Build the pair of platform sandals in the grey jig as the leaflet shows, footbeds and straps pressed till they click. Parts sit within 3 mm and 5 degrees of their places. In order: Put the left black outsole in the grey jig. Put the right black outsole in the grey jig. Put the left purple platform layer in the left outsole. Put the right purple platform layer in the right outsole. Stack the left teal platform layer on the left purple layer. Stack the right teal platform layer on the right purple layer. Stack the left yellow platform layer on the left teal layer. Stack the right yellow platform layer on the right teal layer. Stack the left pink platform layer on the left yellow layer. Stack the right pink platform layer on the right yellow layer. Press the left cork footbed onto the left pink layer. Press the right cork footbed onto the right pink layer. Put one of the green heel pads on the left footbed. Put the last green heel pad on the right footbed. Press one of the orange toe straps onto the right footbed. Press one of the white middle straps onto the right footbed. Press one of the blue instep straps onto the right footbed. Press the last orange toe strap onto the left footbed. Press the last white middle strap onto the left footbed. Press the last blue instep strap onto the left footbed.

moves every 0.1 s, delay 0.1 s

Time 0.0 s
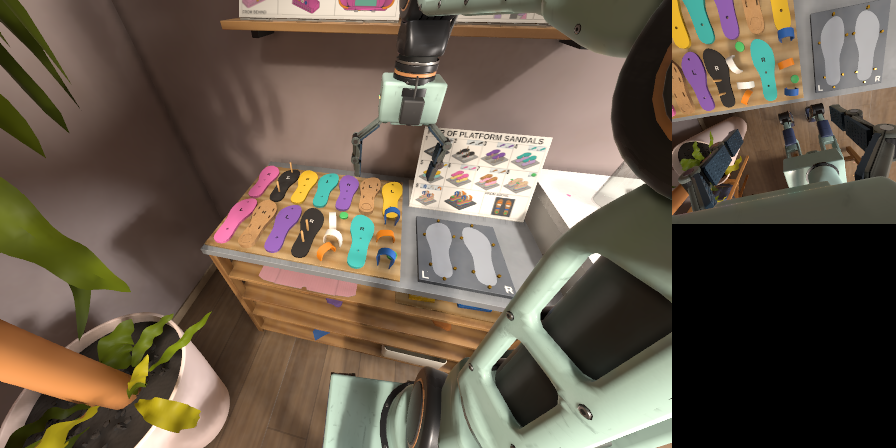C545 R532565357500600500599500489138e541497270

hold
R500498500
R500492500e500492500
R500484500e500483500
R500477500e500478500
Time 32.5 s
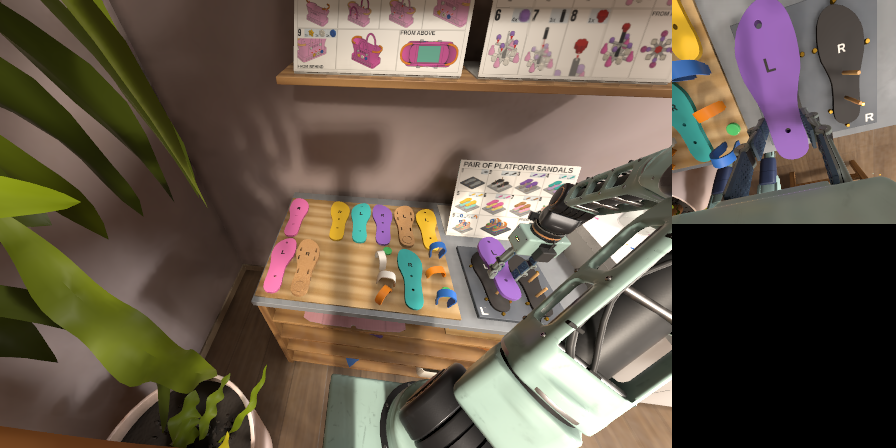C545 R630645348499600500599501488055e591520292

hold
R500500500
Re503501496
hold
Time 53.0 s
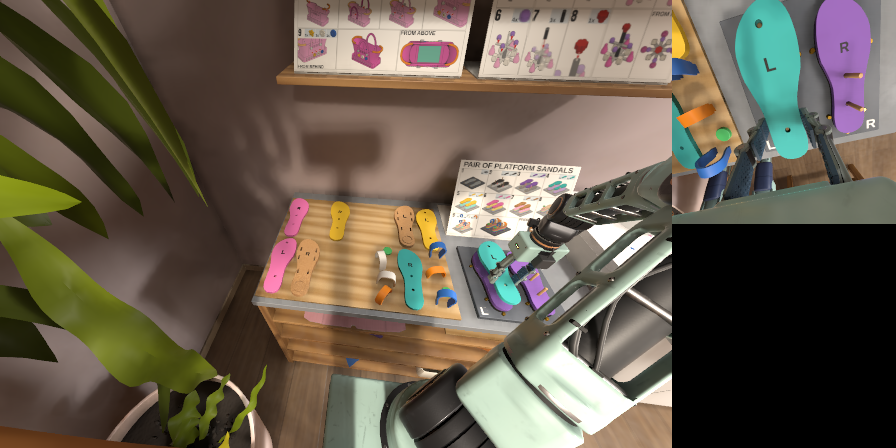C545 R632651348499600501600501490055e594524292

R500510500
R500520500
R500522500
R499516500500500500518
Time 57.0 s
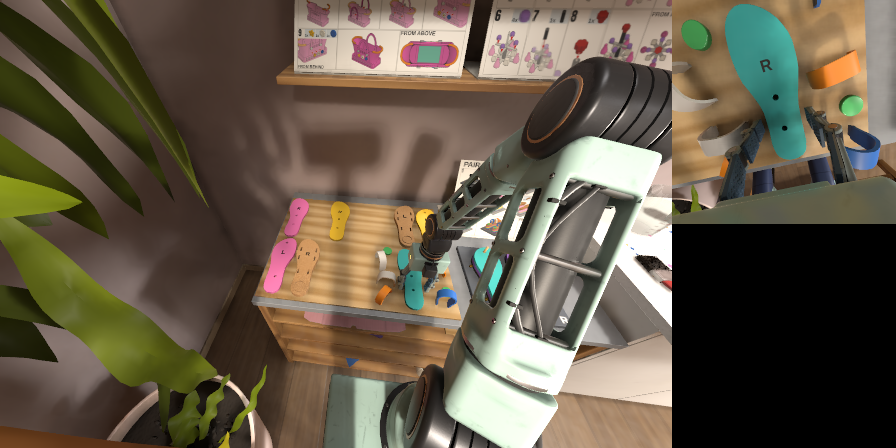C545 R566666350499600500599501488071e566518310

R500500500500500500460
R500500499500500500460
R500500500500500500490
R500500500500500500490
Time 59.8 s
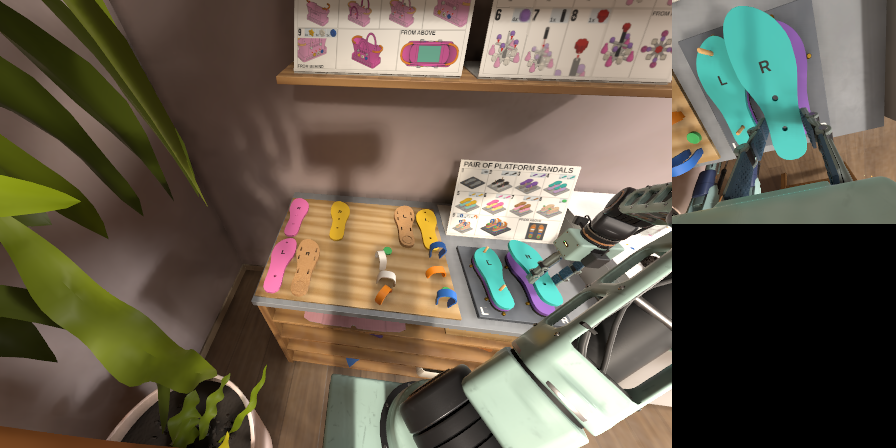C545 R659645344498600500599502488055e604532290

R511503500
hold
R500500500
hold
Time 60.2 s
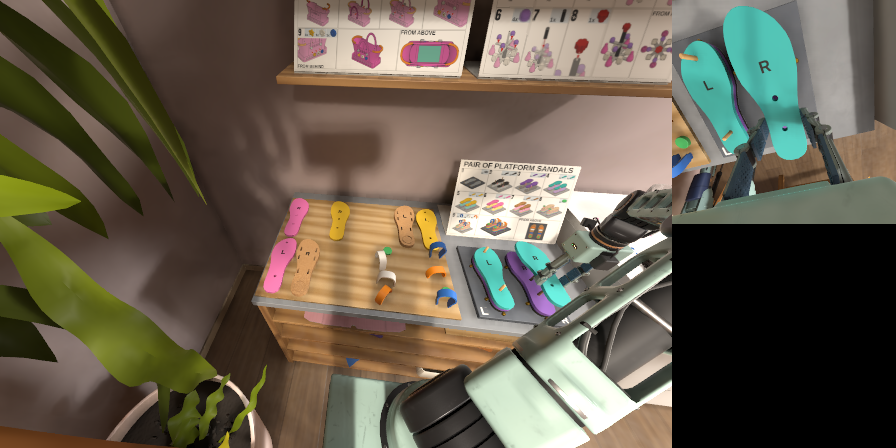C545 R664647344499600501599501488055e607536291

R500501500
R500505501500501500500
R500509501500502500500
R500510501
R500508501
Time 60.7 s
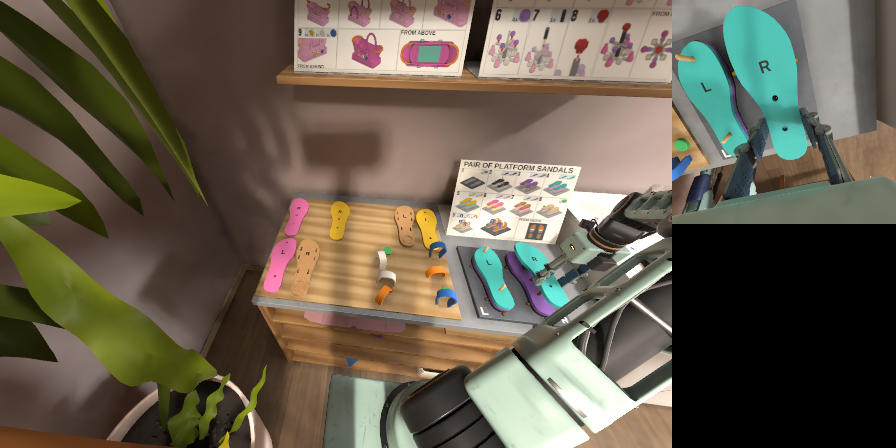C545 R664649344499600501599501486055e607537292

hold
hold
hold
R499510500
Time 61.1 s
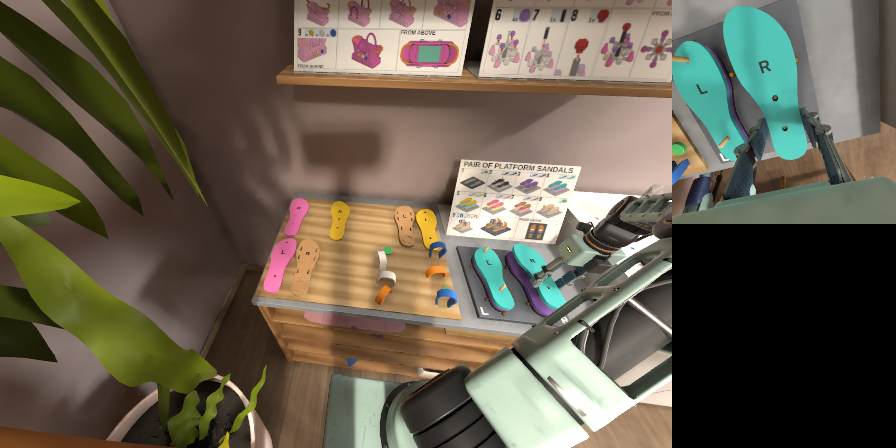C545 R664651345499600501599501486055e608538292

R499520500
R500521500
R500516500500500500518
R500509500
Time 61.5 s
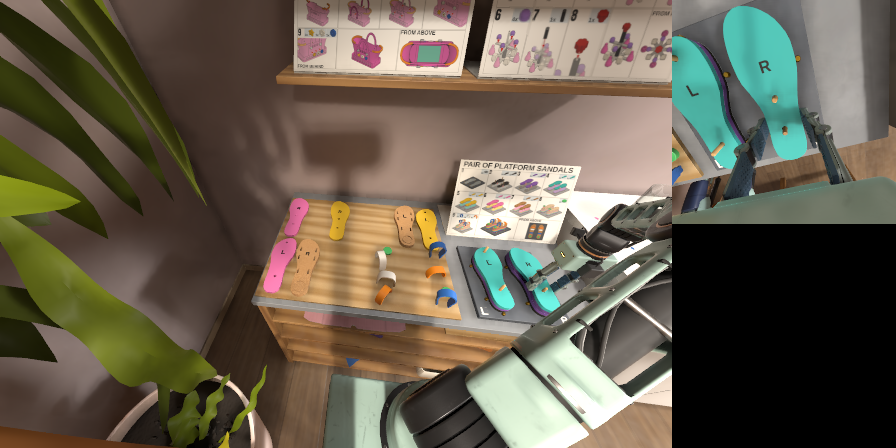C545 R663657345499600501599501486055e609541293

hold
hold
hold
hold
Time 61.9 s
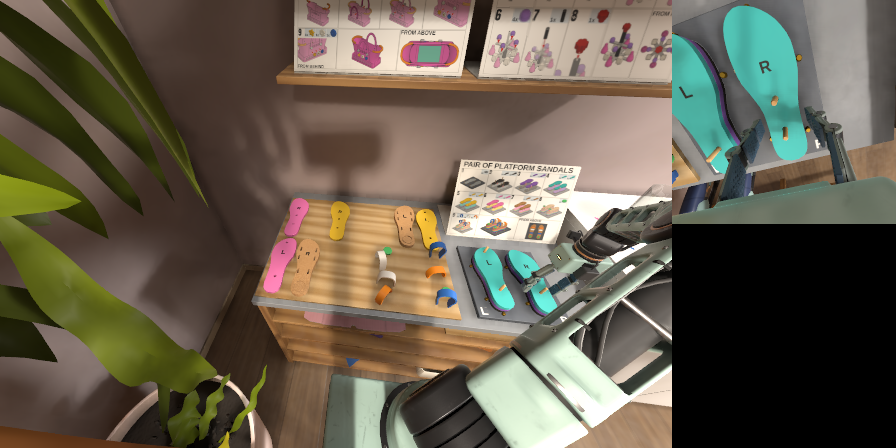C545 R664659345499600501599501486073e610543294

R500498500
R498491501
R495481505
R486473514
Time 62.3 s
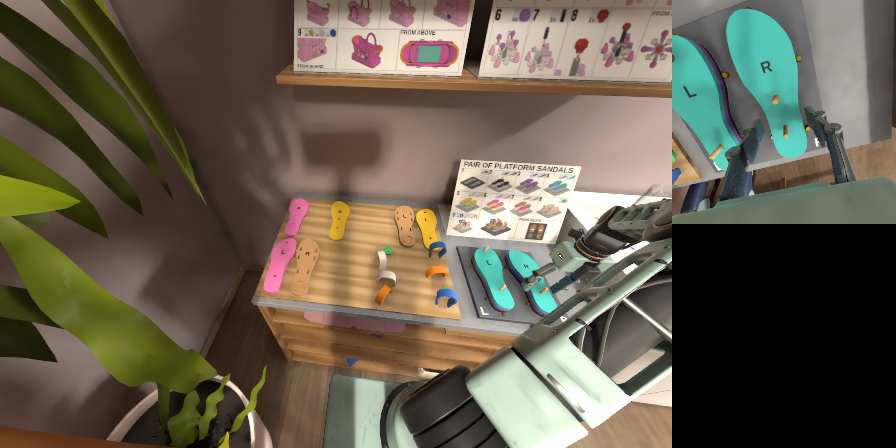C545 R663657345499600501599501486073e609542294

R476472522
R468480530500499500500
R463490536
R461497537
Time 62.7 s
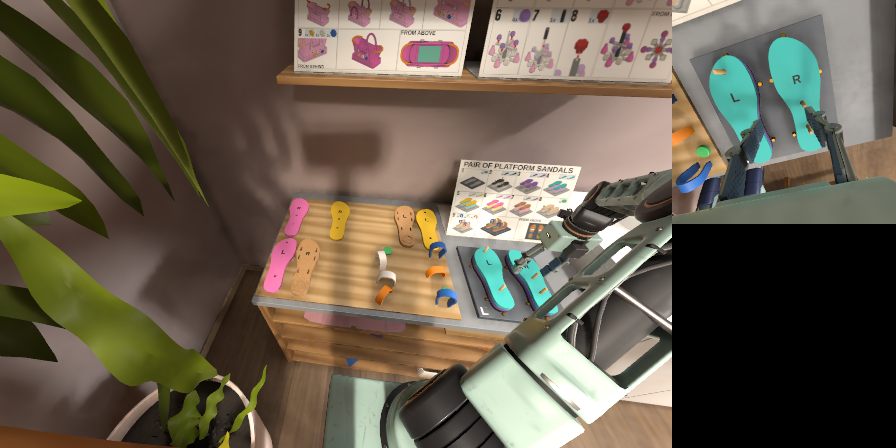C545 R652647355499600501599501487073e603535296

R461499538e487500518
R462500536
R461500537500499501500
R461500537
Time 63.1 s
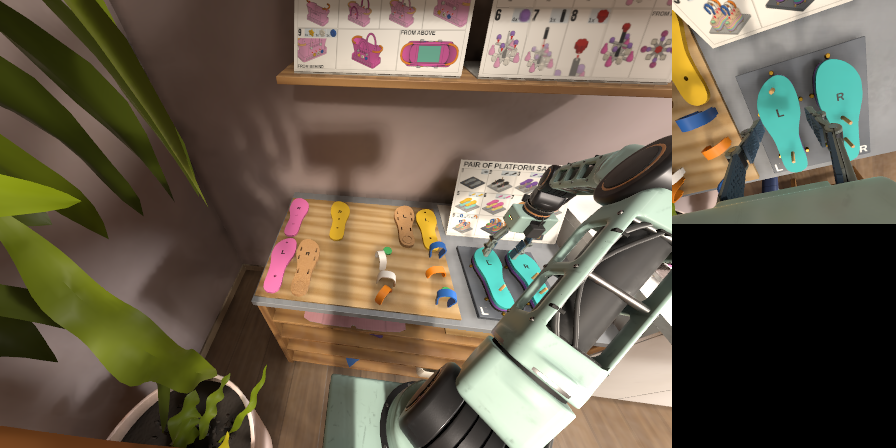C545 R635646371499600501599501487073e596534305

R461501538
R462504537
R462506537
R462509536
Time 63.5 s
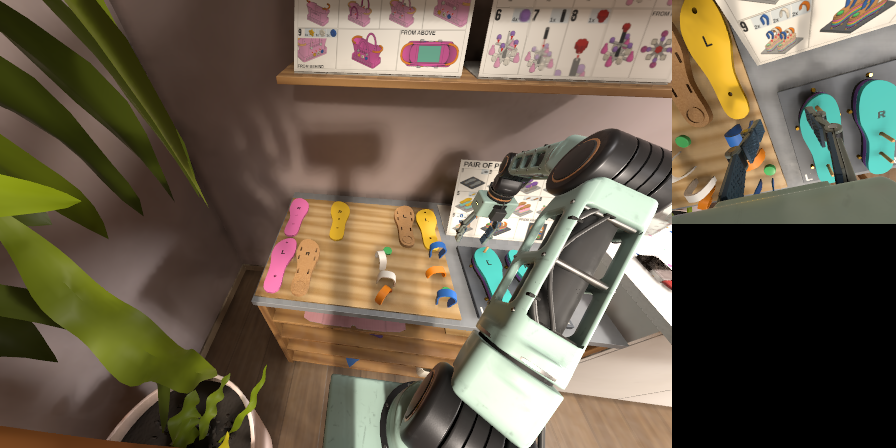C545 R618647387499600500599501488073e589537314

R462509536501499500500
R463510535
R465509533
R474507525
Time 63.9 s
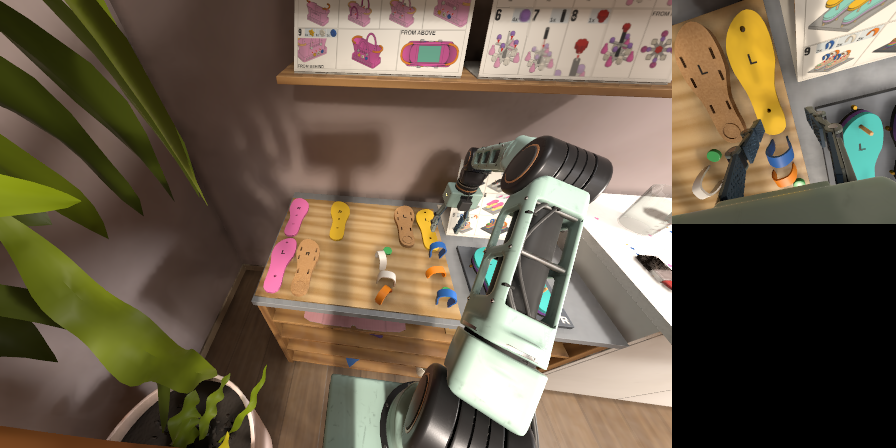C545 R602651403499600500599501489073e581543325

R483504516
R492502507
hold
hold
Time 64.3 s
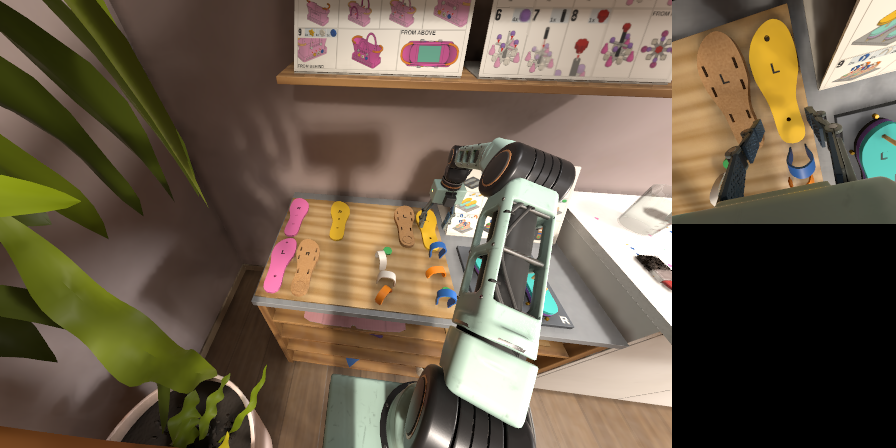C545 R595653409499600500599501488073e577548330

hold
R501509499
R501518498
R501524498499500499500
R501524498
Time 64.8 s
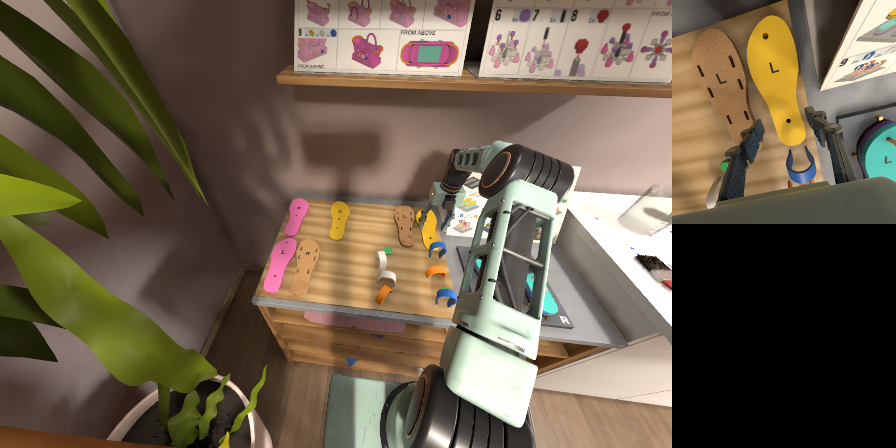C545 R596657408498600501599502488073e577549331

R500520499
R500515499
R500508500
hold
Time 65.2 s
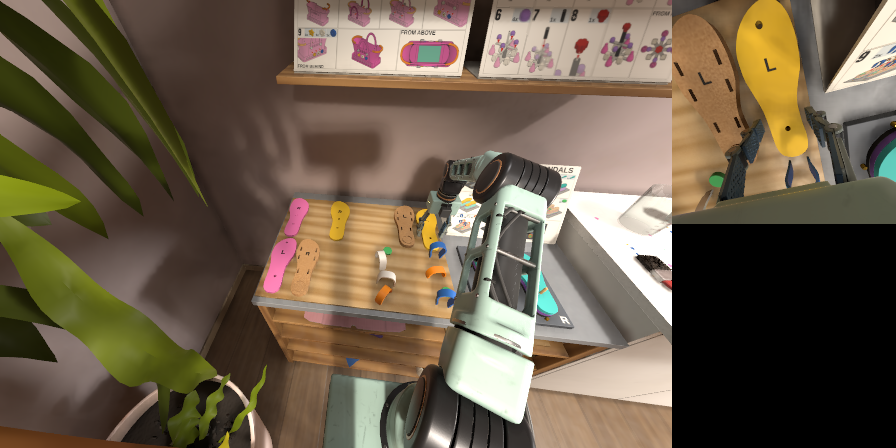C545 R596665408499600500599501488073e577554332

hold
R500500500500500500460
R500500500500500500460
R500500500500500500460
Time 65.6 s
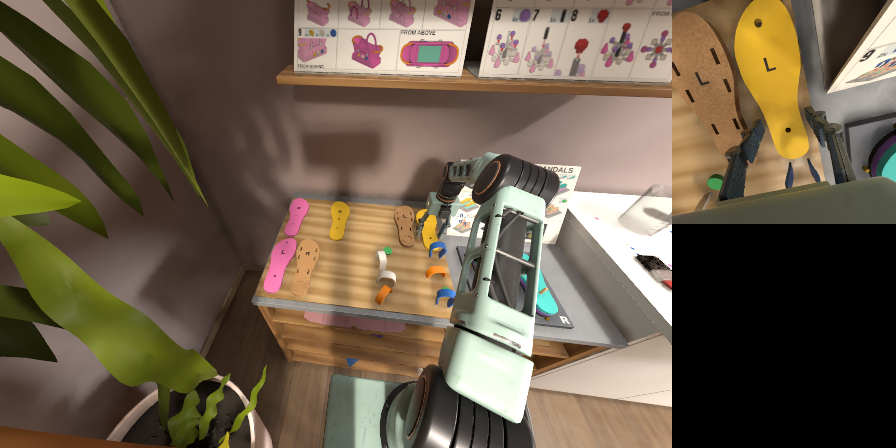C545 R596666408499600500599501488070e577554333

R500500500500500500460
R500500500500500500490
R500500500500500500490
R500498500500500500490
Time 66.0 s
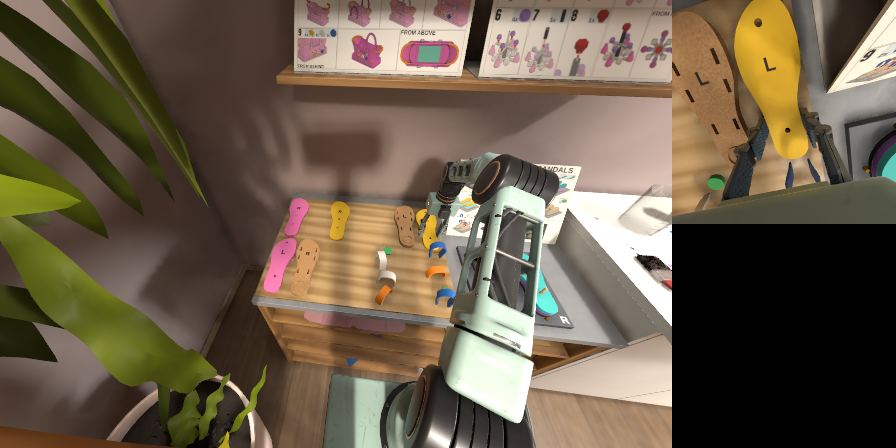C545 R596666408499600500599501488055e577554333

R500489500
R500477500
R500462499
R501453496
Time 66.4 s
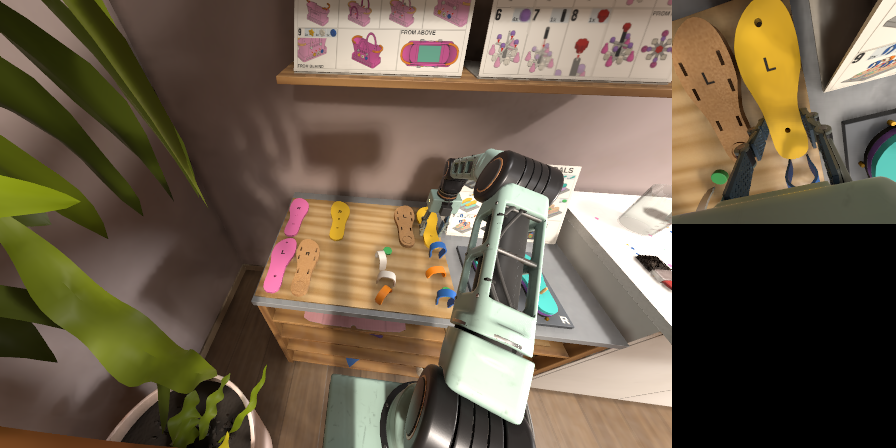C545 R596661408499600500599501488055e577552332

R503457487
R505468475
R509481461e509465470
R514489451500500501500e511465465
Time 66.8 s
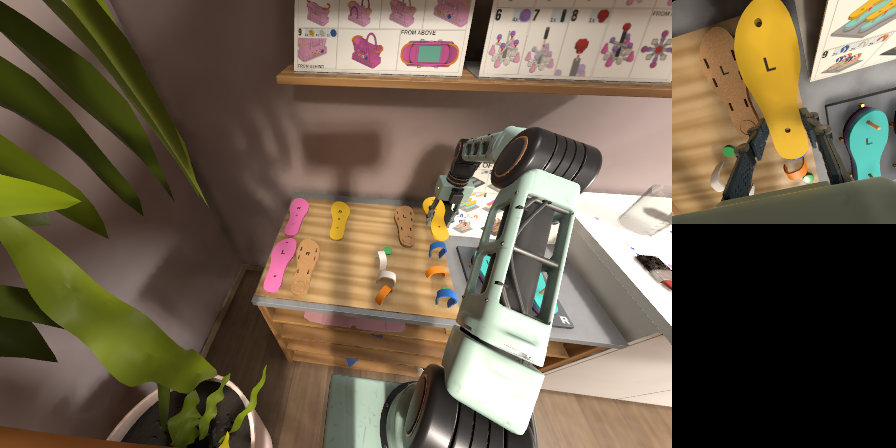C545 R597644402500600500599500489055e576538324

R519497447e510471466
R522500447
R525502449
R529502451
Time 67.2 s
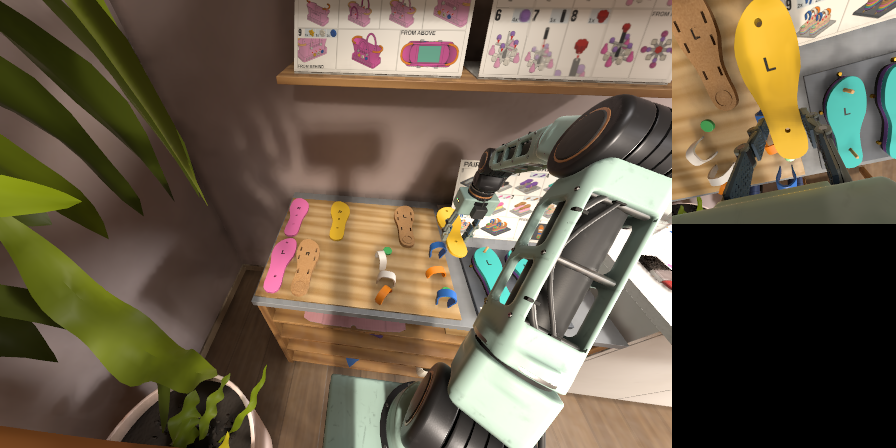C545 R604642380499600501599501489055e581525309

R533503453
R536503456
R538504460
R539505465
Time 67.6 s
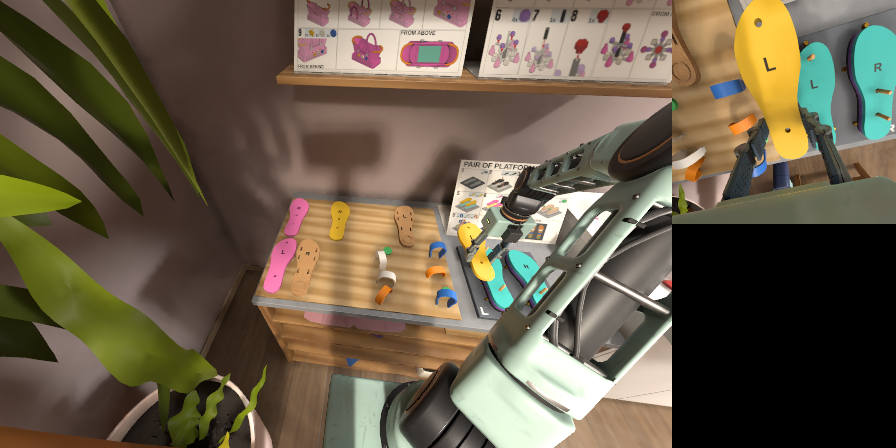C545 R618643360499600501599501489055e586520298

R531506474
R520506484
R509504493
R503502498
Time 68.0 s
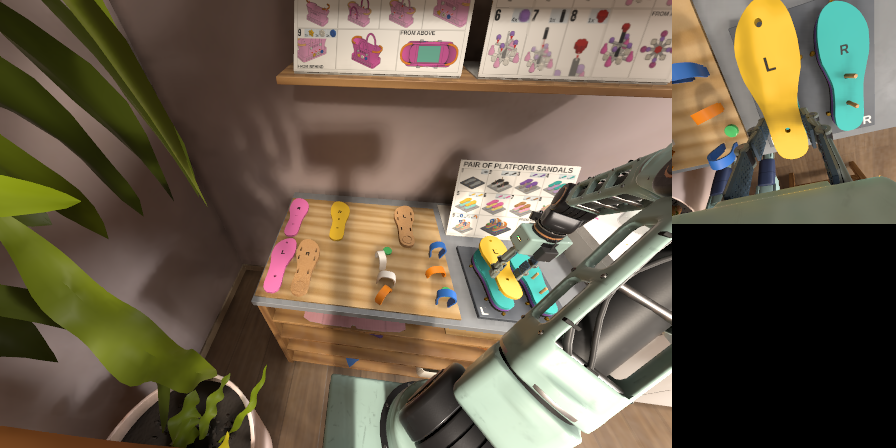C545 R631646349499600501599502489055e591521293

hold
hold
R499504500500499500500
R499509500500499499500
